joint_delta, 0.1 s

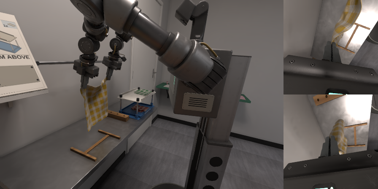R joints 133 10 -119 111 -62 18 117, 518 -111 332, 27 -6 -96, -90 34 -27, 2. L joints 122 16 -112 99 -59 13 74, 579 74 314, 27 -19 -94, -93 18 -31, 2. Torso joints 754. Base. Camera 216 726 487, 10 -96 -28, -99 -12 7

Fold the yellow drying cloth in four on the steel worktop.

R493510497508507497470498 L515487488478481547443501 B500500500
